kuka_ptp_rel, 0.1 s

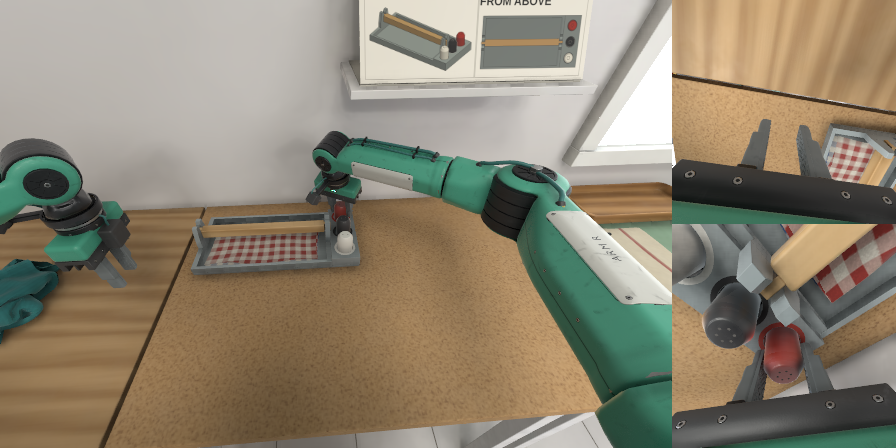R joints 86 14 -92 66 72 -84 84, 752 -70 56, 22 -13 -97, 51 86 0, 37. L joints 92 70 -86 119 94 -95 -41, 485 352 152, 0 0 -100, 100 -1 0, 30. Torso joints 537. Base. Head -5 42. Camera 138 -5 555, 74 -6 -67, -8 -100 0

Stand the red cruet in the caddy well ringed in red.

R: GRIP(28.1)
